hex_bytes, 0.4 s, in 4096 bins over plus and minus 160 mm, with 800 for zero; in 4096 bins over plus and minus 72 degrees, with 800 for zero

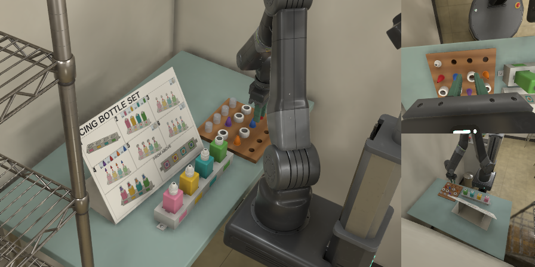R 263 1129 1409, -1 100 -1, -52 -1 -85, 28. Base. Camera 1242, 4 65 76, 100 -6 0

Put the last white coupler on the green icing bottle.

8B2436959800800800BEE800800800
